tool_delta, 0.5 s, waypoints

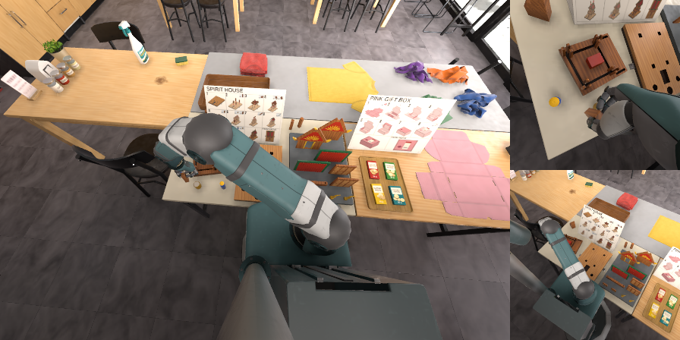R -355 756 317, -55 80 -26, 71 61 36, 9, tips 17 47 120, 23 71 98, 5 73 104. Base. Head 1 65. Camera 856, 0 91 42, 100 0 0

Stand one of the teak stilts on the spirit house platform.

R448650379500503505491t502518490i500497500m500497500 B500500500
